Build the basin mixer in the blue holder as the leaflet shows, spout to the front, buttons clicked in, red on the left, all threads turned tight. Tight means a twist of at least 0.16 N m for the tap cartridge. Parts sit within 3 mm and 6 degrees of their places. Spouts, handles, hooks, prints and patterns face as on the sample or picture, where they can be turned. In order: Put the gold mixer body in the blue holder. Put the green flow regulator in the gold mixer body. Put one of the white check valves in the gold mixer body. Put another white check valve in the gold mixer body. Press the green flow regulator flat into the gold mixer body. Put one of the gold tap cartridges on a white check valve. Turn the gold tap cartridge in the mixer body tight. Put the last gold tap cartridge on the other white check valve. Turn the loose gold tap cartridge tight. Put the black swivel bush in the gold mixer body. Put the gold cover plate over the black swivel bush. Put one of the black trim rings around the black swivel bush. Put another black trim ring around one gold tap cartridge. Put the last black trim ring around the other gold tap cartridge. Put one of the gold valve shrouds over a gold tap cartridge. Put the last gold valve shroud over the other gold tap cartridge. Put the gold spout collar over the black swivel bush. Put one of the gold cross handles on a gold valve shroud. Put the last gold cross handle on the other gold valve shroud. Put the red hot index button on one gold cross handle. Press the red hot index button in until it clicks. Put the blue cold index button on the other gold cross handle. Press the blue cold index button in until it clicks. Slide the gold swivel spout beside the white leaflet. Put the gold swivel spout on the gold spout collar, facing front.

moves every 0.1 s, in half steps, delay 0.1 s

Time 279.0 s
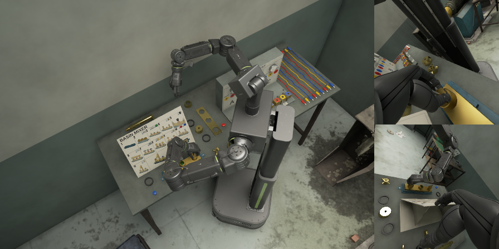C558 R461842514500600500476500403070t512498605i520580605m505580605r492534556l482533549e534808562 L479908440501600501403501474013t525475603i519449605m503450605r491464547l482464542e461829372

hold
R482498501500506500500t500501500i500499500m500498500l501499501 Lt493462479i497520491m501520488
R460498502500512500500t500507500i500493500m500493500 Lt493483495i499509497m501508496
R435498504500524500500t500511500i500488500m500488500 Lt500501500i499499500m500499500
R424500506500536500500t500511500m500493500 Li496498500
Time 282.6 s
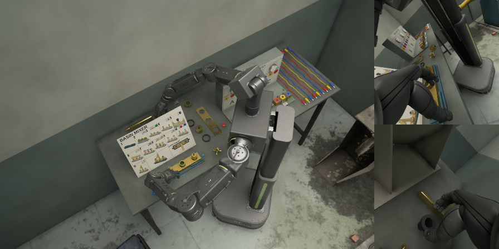C558 R426912518500600500419500441044t513511604i520568605m505568605r492534555l482533550e511838541 L449892393499600499427499431063t513499605i520423605m505423605r492466555l482467550e480816335

hold
hold
R504510501
R503522502499502502500
R503532502
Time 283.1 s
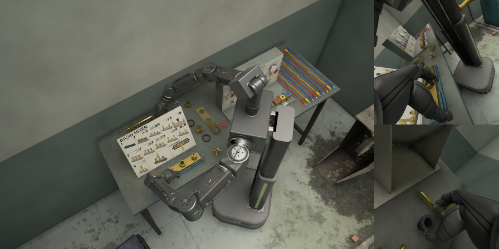C558 R426912518500600500419500441044t513511604i520568605m505568605r492534555l482533550e511838541 L449892393499600499427499431063t513499605i520423605m505423605r492466555l482467550e480816335

R502532501 L503498502
R503520500
R503510500
hold
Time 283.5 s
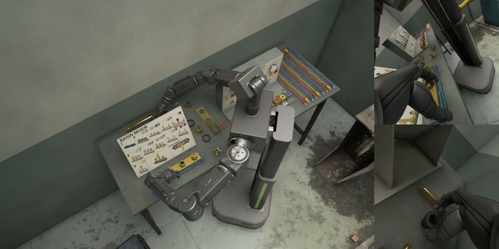C558 R426918518500600500419500441044t513511604i520568605m505568605r492534555l482533550e511842538 L449892393499600499427499431063t513499605i520423605m505423605r492466555l482467550e480816335

hold
hold
Rt500505500i500495500m500496500
hold
R503500500t500505500i500495500m500496500
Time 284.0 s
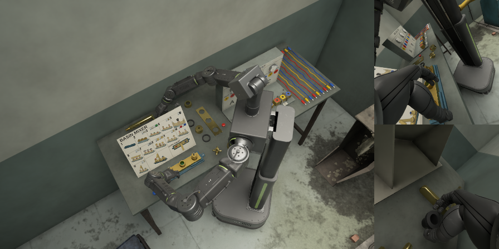C558 R426918518500600500419500441043t513511604i520567605m505568605r492534555l482533550e511842538 L449891393499600499427499431063t513499605i520423605m505423605r492466555l482467550e480816335

Rt500504500i500495500m500496500
Rt500504500i500495500m500496500
Rt500504500i500495500m500496500
Rt500499500i500501500m500496500
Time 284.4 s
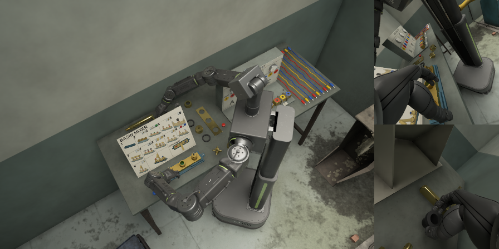C558 R426918518500600500419500441032t513516605i520561606m505562605r492534555l482533550e511842537 L449891393499600499427499431063t513499605i520423605m505423605r492466555l482467550e479816335

Rt500501500i500499500m500501500
Rt500509498i499495499m500497499
Rt501518496i499490498m500494498r500500498l501500498
Ri499491498m500493498
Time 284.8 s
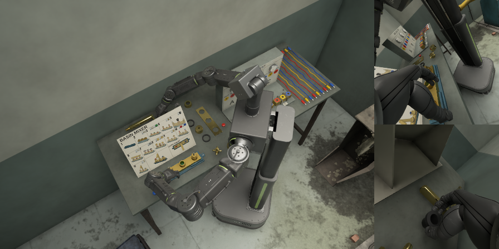C558 R426918518500600500419500441031t512517604i520560606m505561605r492534555l482533550e511842537 L449891393499600499427499431063t513499605i520423605m505423605r492466555l482467550e479816335

Rt502516496i499490498m500493498r500500497
Rm500493498l501500498
Rr500500498
Rr500500498l500500498
R503500500
Rr500500498l500500498
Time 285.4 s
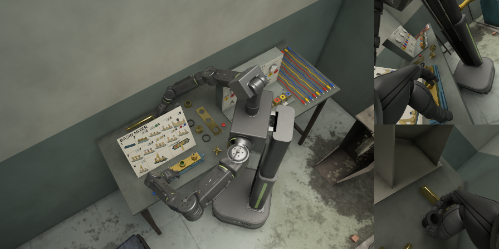C558 R426918518500600500419500441029t513518604i520560606m505560605r492533551l483533546e511842537 L449891393499600499427499431063t513499605i520423605m505423605r492466555l482467550e479816335

hold
Rr500500498l500501498
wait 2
R504480501
R504456501r500501499l500501499
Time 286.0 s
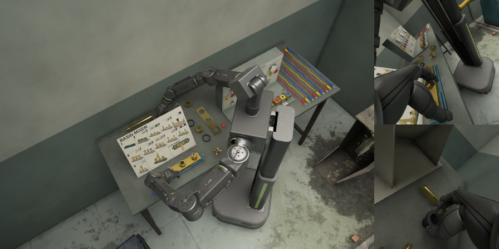C558 R426918518500600500419500441029t513518604i520560606m505560605r492533549l482534544e511843537 L449891393499600499427499431063t513499605i520423605m505423605r492466555l482467550e479816335

R504428501
R504410501e507444536
R503400500t502517496m500493498r499501499l500501500
R503396500t502519495i498489497m500491497
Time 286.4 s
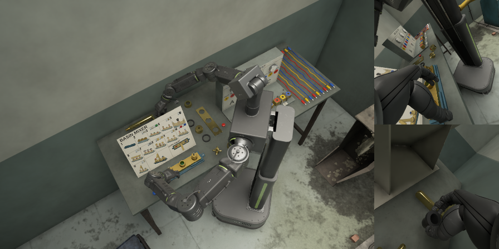C558 R426909518500600500419500442029t513518604i520560606m505560605r492534548l482535543e512837543 L449891393499600499427499431063t513499605i520423605m505423605r492466555l482467550e479816335

R503398500t502521494i498487497m500490497 L503500500
R503398500t502522494r500501500
R503398500
R504398498e503450515
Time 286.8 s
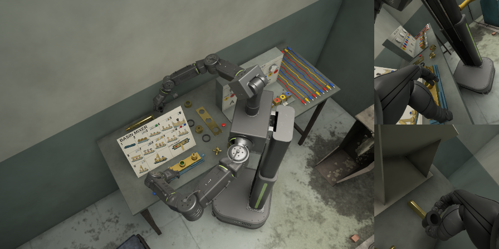C558 R426891518499600500419500442029t513518604i520559606m505560605r491535547l482535543e514827548 L449892393499600499427499431063t513499605i520423605m505423605r492466555l482467550e479815335

R504398501t502521495i499489497m499492498e504448514
R504398501t503523493i499488496m499491497e504450511
R504398501t502516496i499491497m500494498r500501499e504456508
R503396500i499491498e499454504
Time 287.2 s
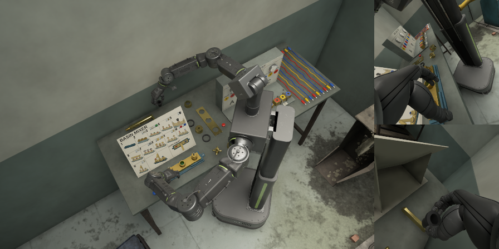C558 R426874518500600500419500442029t513518604i520559605m505560605r491536547l482535543e516818551 L449892393499600499427499431063t513499605i520423605m505423605r492466555l482467550e479816335

R503398500
R503398500t501517496
R508400493
R515404484i498490498m500493498
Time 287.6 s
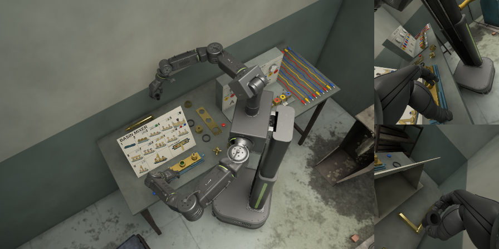C558 R427857518500600500419500441029t513518604i521560605m505560605r492536547l482535543e517810552 L449892393499600499427499431063t513499605i520423605m505423605r492466555l482467550e480816335

R530418465
R544436448500502500500
R554462433t502519495i499489497m499492497
R562480426500502500500t502522494i499487497m499491497e520478511
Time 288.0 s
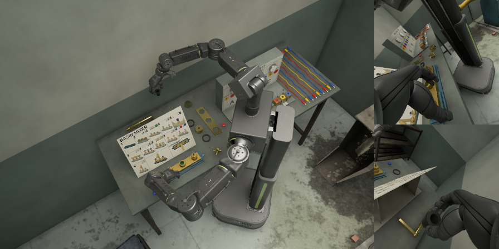C558 R429843515500600500419500442029t513518604i520560606m505560605r492536547l482535543e519804553 L449892393499600499427499431063t513499605i520423605m505423605r492466555l482467550e480816335

R562494422500502500500m500490497e517480508
R565498422m500491497
R564500420498502499500
R564500420498502499500
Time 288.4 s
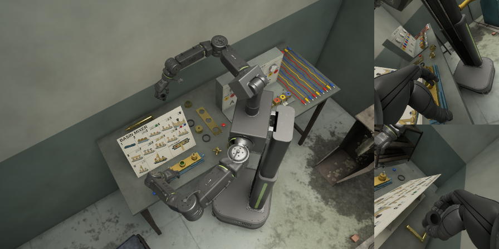C558 R439840502499600501418499443028t513518604i521559606m505560605r492536547l482535543e522801555 L449892393499600499427499431063t513499605i520423605m505423605r492466555l482467550e479816335

R564502420
R562506419498502499500
R555518418
R547530419498502499500
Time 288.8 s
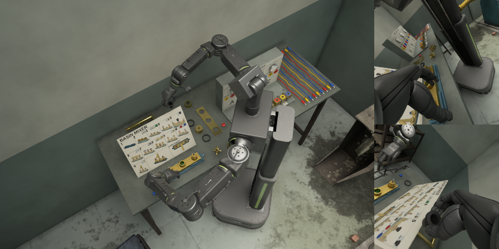C558 R450840489499600500417500444028t513518604i521559606m504560605r492536547l482535543e522799555 L449892393499600499427499431063t513499605i520423605m505423605r492466555l482467550e479816335

R534548422500502500500e458504472
R524560425500502500500
R515568427
R511572432497502500500
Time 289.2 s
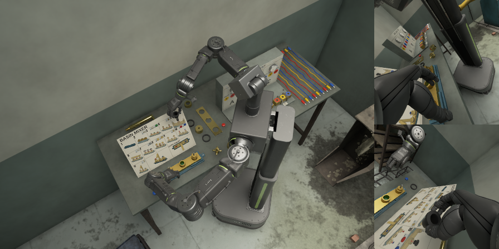C558 R457847473500600500416500445028t513518604i521559606m504560605r492536547l482535543e516800551 L449892393499600499427499431063t513499605i520423605m505423605r492466555l482467550e479816335

R507574434
R508574435499504502500
R506574435
R508574435
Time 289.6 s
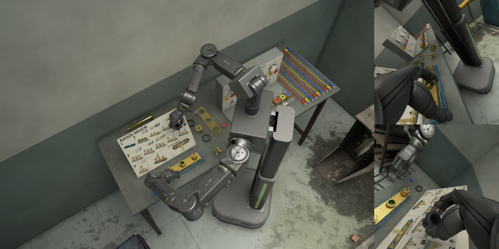C558 R458860461500600500416499446028t513518604i521559606m504560605r492536547l482535543e507806544 L449892393499600499427499431063t513499605i520423605m505423605r492466555l482467550e479816335

R506574435500502500500e457550445
R506574435e459550439
R506574435500502500500e463552437
R507574437499502502500e471558441
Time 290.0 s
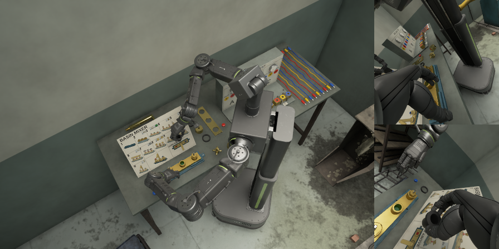C558 R459873450500600500415500448028t513518604i521559606m504560605r492536547l482535543e499815534 L449892393499600499427499431063t513499605i520423605m505423605r492466555l482467550e479816335

R508574435499502502500e475560439
R507574437499502502500e480562438
R507574437e483558435
R506576441499502502500
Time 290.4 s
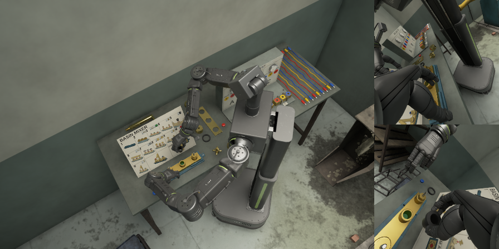C558 R460886438500600500414500449028t513518604i521559606m504560605r492536547l482535543e494825523 L449892393499600499427499431063t513499605i520423605m505423605r492466555l482467550e479816335

R505570455
R504560470
R504538485
Ri497487496m501491497
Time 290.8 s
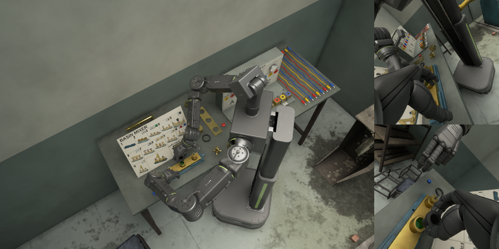C558 R460899429500600500414499449028t513518604i521559606m504560605r492536547l482535543e493834514 L449892393499600499427499431063t513499605i520423605m505423605r492466555l482467550e479816335

hold
hold
hold
R502502501501502498500
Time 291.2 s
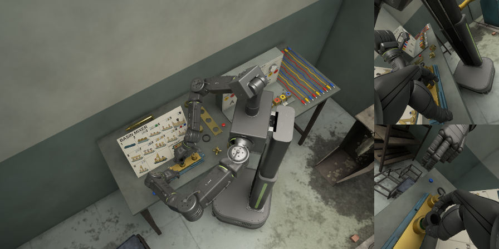C558 R460901429499600499414499449029t513518604i520559605m505560605r492536547l482535543e493836513 L449892393499600499427499431063t513499605i520423605m505423605r492466555l482467550e479816335

R502506501
R502510501
R502510501t501516497i499490498m500495499
R503510502
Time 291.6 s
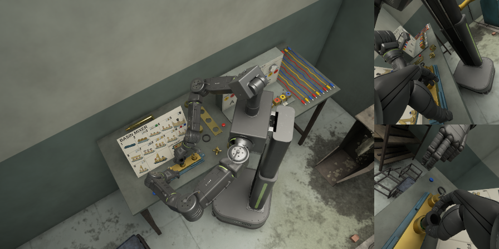C558 R460902429500600500413500450029t513518604i520559605m506560605r492536547l482535543e493837512 L449892393499600499427499431063t513499605i520423605m505423605r492466555l482467550e479816335

R503512502t501516496
R503512502m500494498
R503514502t502517495m500493498
R503516502t502519495i498489497m500492498
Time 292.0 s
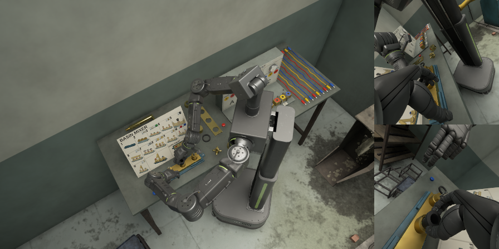C558 R460904429500600500413500450029t512518605i520560606m506560605r492536547l482535543e494838512 L449892393499600499427499431063t513499605i520423605m505423605r492466555l482467550e479816335

R503518502t503521494i498487496
R503518502t503522494m499491497
R502496501
hold
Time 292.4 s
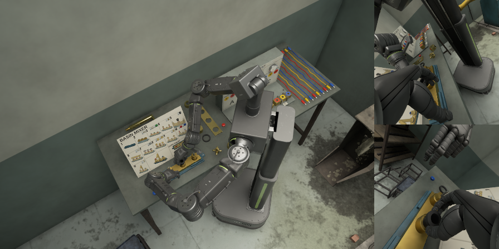C558 R460905429500600500413500450028t512518604i520559605m505560605r492536547l482535543e494839512 L449892393499600499427499431063t513499605i520423605m505423605r492466555l482467550e479816335

hold
hold
hold
hold
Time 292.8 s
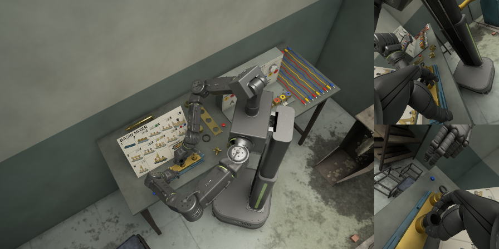C558 R460905428500600500413500450029t513518604i520559605m505559604r492536547l482535543e494839512 L449892393499600499427499431063t513499605i520423605m505423605r492466555l482467550e479816335

Rt501513497i499493499m500495499
R503498502t500501500i500499500m500499500
Rt500499500i500501500m500501500
R503498502t500498500i500501500m500501500
Rt500498500i500502500m500502500
Rt500498500i500502500m500503500
Rt500494500i500507500m500507500r500500501l500500501
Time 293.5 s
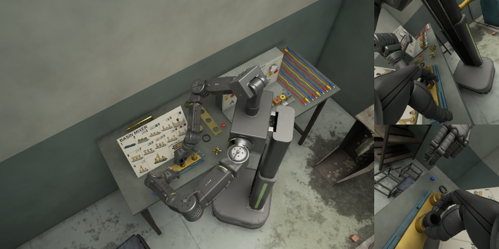C558 R460905429500600500413500450033t513515605i520562605m505561605r492536547l482535543e494839512 L449892393499600499427499431063t513499605i520423605m505423605r492466555l482467550e479816335

Rt500495500i500506500m500505500r500498505l500498504
Ri500504500r500499504l500499503
Rt500499500m500501500r500498506l501498504
Rl500500502
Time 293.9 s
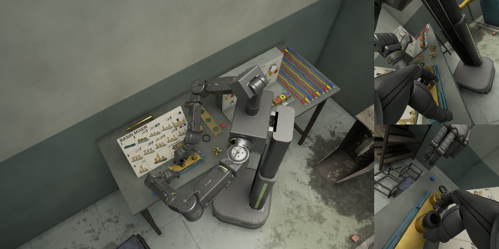C558 R460905429500600500413500450044t513510605i520568605m505567605r492535550l481534546e494839512 L449892393499600499427499431063t513499605i520423605m505423605r492466555l482467550e479816335

Rr500499504
R503492500500500497500r500500502l500500501
R503480500502500494500l500500501
R503472500503500493500l501499502
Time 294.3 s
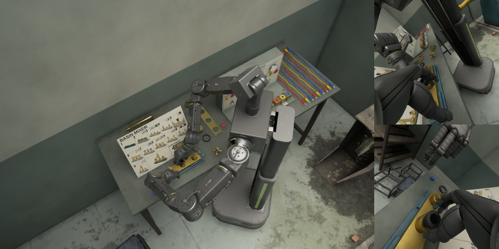C558 R460905429500600500413500450045t513510605i520568605m505568605r492534555l481534548e494839512 L449892393499600499427499431063t513499605i520423605m505423605r492466555l482467550e479816335

hold
hold
hold
hold
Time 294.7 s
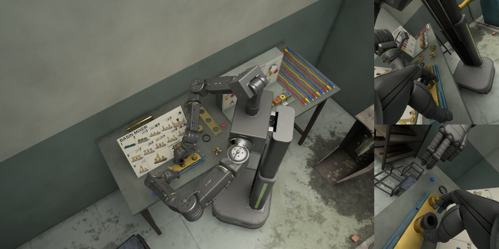C558 R460901428504600502413504450045t513510605i520568605m505568605r492534555l482533550e493836512 L449892393499600499427499431063t513499605i520423605m505423605r492466555l482467550e479816335

hold
hold
R502500501
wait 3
Rt500505500i500495500m500495500
R503500502502500501500t500511500i500489500m500490500
R503502502t500512500i500488500m500488500
Rt500512500i500488500m501488500
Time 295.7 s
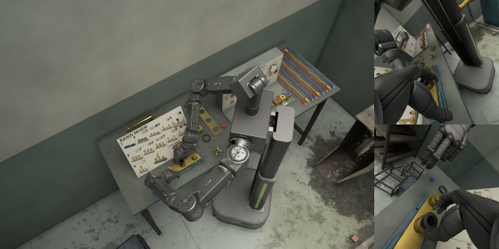C558 R460901428504600502413504450036t513514605i520563606m505563605r492534555l482533550e493836512 L449892393499600499427499431063t513499605i520423605m505423605r492466555l482467550e479816335

Rt500509500i500494500m501495500
Rt500504500i500495500m500495500
Ri500499500m500499500
Rt500504498i500496499m500496499
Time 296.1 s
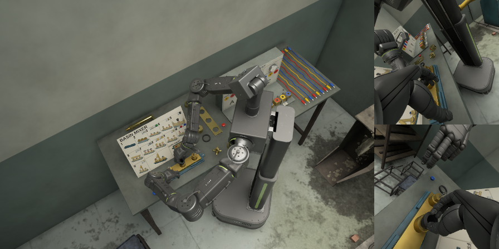C558 R460902429503600502413504450014t513526605i520552606m506553605r492534555l482533550e493836512 L449892393499600499427499431063t513499605i520423605m505423605r492466555l482467550e479816335

Rt500502500i500499500m500499500
hold
Ri500501500
hold
R502500501
R502506501
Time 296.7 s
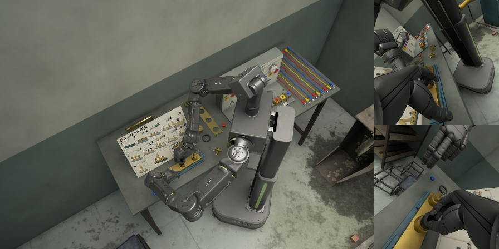C558 R460902429503600502413504450010t513528605i520551605m505551605r492534555l482533550e493836512 L449892393499600499427499431063t513499605i520423605m505423605r492466555l482467550e479816335

R503510500
R504512501
R504518501
R503522502
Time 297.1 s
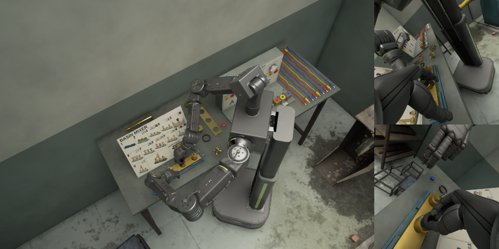C558 R460902428503600502413504450009t512528605i520550605m505550605r492534555l482533550e493837511 L449892393499600499427499431063t513499605i520423605m505423605r492466555l482467550e479816335

R503526502
R503526502
R503526502t500499500i501503501m500502501
R503524502
